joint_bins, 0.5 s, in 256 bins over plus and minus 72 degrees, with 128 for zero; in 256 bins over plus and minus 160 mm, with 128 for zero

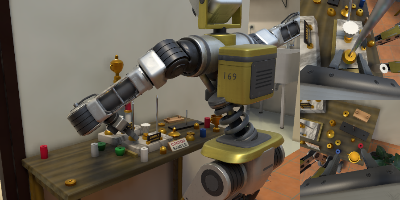R joints 36 112 -53 137 90 -42 4, 317 -342 206, 37 20 -91, 48 -88 0, 64. L joints 39 44 -60 95 98 -64 -71, 391 90 67, -14 -70 -70, -98 19 0, 42. Torso joints 368. Base. Camera -617 893 532, 72 -65 -24, -67 -74 -1

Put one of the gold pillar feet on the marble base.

128 128 128 128 128 128 128 148 126 126 127 124 127 129 124 131 128 128 128 128
